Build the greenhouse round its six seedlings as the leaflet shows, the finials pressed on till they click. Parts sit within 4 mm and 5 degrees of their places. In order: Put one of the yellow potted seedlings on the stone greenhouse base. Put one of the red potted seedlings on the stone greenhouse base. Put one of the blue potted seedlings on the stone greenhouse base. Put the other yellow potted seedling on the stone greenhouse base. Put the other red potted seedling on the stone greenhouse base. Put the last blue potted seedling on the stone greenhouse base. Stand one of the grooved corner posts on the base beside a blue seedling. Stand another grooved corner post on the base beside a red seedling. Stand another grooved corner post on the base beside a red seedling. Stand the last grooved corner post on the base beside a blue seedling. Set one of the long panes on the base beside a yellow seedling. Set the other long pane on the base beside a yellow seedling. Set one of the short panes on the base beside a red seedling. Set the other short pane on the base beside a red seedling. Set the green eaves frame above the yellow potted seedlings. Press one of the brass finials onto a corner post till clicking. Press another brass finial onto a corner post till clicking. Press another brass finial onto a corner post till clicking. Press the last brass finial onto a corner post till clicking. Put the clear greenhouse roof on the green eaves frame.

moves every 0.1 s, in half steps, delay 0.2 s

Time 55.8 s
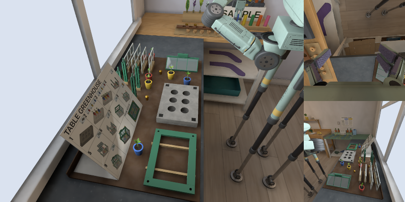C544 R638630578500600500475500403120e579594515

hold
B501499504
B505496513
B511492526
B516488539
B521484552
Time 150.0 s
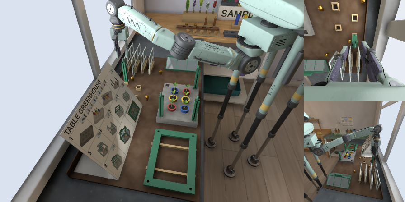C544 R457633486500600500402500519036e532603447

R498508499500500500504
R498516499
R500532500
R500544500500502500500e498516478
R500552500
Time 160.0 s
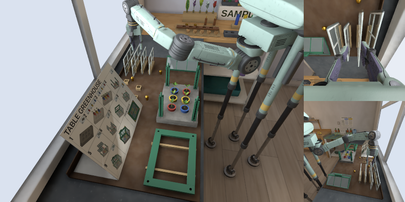C544 R474640520504599515402501519036e531605450

R496504503
hold
hold
R502506505499500502488
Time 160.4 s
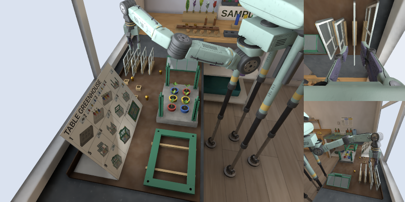C544 R470642525504598517402501519036e530607454

R502514513
R505532521
R503546524502500501500e496516500
R502556517
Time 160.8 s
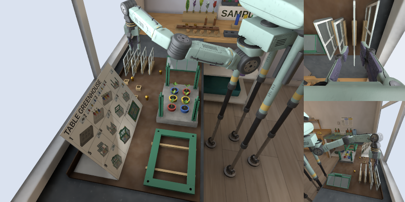C544 R470643526503599517402500519030e530607454

R502560505
R500556500
R500548500
R500534500
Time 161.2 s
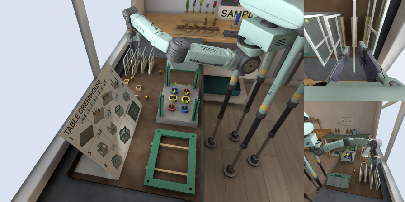C544 R471654529503598517402499519024e529612453

R500524500
hold
hold
hold
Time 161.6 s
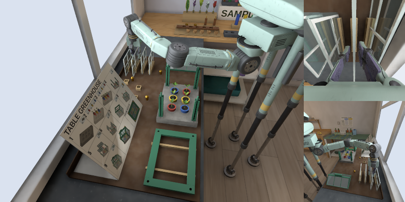C544 R471662529503598517402499519024e528617451

R500500500
R500500500500500500476
hold
hold
hold
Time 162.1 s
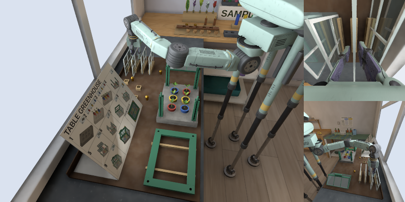C544 R471663529502598517402499519022e528617451

hold
hold
hold
R500494500e501488503
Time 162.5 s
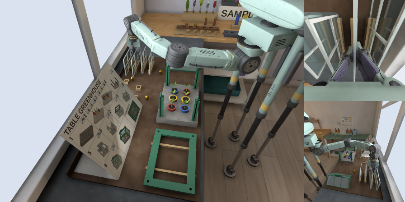C544 R471663529502598517402499519004e528617451

R500484500
R500470500
R500460500
R500444500
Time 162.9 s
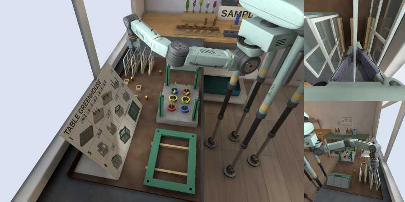C544 R471661529503598517402499519003e528615451

R500432500
R500438500
R500448500e505472516
R500464500e505478512
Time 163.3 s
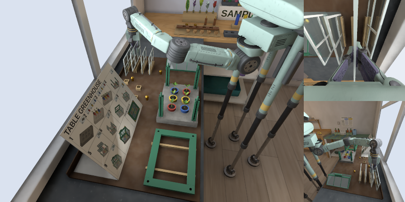C544 R471652529502598518402499519003e529611454

R500478500e502486508
R500490500e502492505
hold
hold
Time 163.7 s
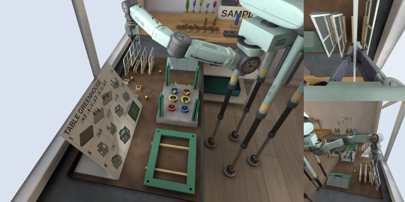C544 R471642529502598517402499519003e530606456

hold
R500488500
R501476498
R505456496
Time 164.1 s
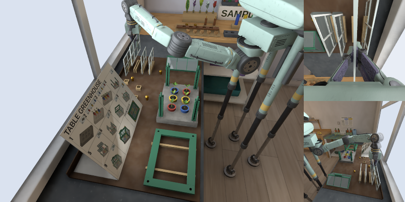C544 R471641529503598517402499519003e530606456

R509438491
R519422481
R530412466e520452479
R544418449e526454452
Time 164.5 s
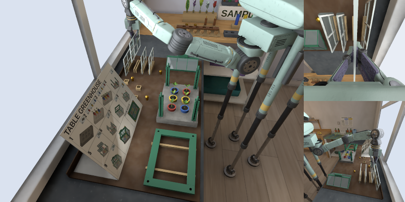C544 R471635529502598517402499519003e531602458

R556432435e525462432
R562450427e529476416
R568462421499500497500e533482409
R571474418e537490406
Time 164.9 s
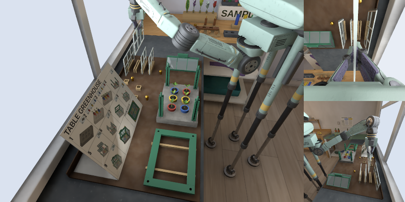C544 R480616518502598517402498519003e536594448

R571482418e540496408
R572486416e546500411
R573484415e549504413
R573484415e554504418
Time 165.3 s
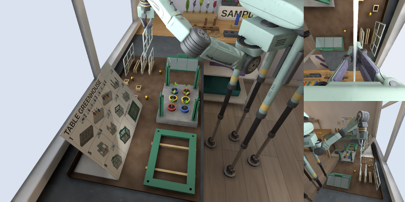C544 R494610502502598517402498519003e544591428

R572486416e555506423
R573486415e559508428
R573484415e561510433
R573484415e562514436
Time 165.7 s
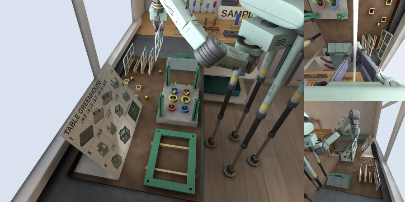C544 R510607484502598517402498519003e555591410

R571484415e561516442
R571486415499500497500e573510444
R573486415e594496448
R572486416e609486454
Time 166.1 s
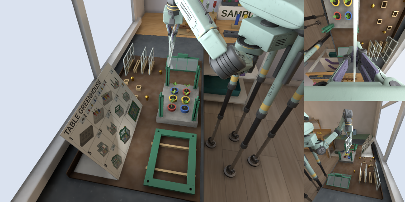C544 R525603466502598517402499519003e569594396

R573488415e621482461
R573494415e626486468
R569504419e624494476
R557518433e601508482
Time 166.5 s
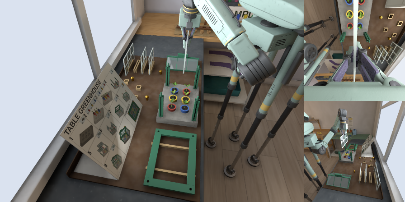C544 R538601451502599517402499518003e591593386

R544530449e572520484
R525530470e541522488
R512524486e518516492
R503514495e505508496
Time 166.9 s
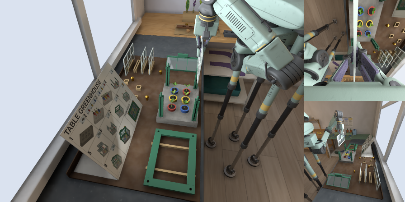C544 R552604434502598517402499519003e612594381

hold
hold
hold
R500506500
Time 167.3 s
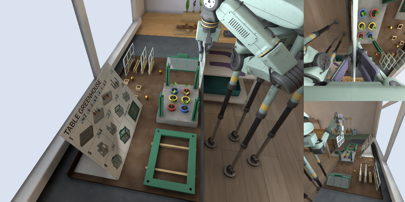C544 R553607432503598517402500519003e614596380

R500518500
R500532500
R500540500e508518493
R499540502e522506498
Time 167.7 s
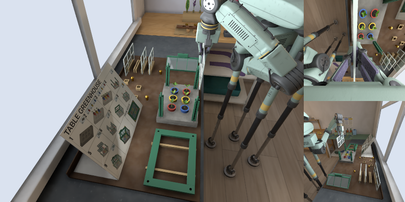C544 R553610432503598517402500519003e615598379

R500534500e529492504
R500524500500500500500e523494503
R500520500e512502499
R500518500
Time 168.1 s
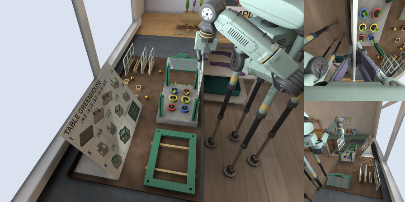C544 R553618432503598517402500519003e618599379

R500516500
R500514500
R500510500
R500506500
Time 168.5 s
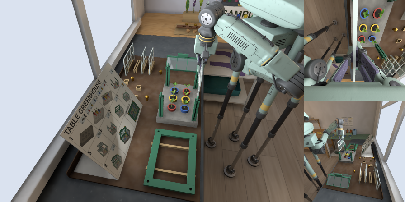C544 R553621433503598517402500519003e620600378

hold
hold
R500510500
R500522500
R500540500e508520493
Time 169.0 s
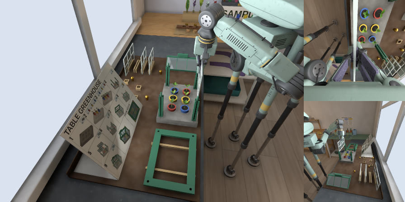C544 R553623433503598517402500519003e620601378

R500556500e511526492
R500570500e517526493
R500574500e530508500
R501574498e527508501
